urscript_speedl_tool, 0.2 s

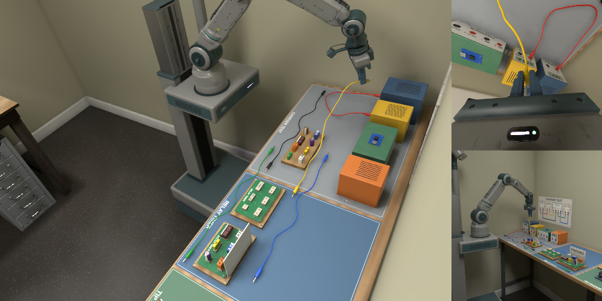R 407 714 1063, 25 97 0, 2 -1 100, 10. Camera 948, -9 68 72, 99 13 0

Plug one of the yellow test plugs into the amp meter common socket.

speedl(in_tool([-0.053, 0.180, 0.120, 0.20, 0.00, 0.79]), a=5)
rq_move(255)
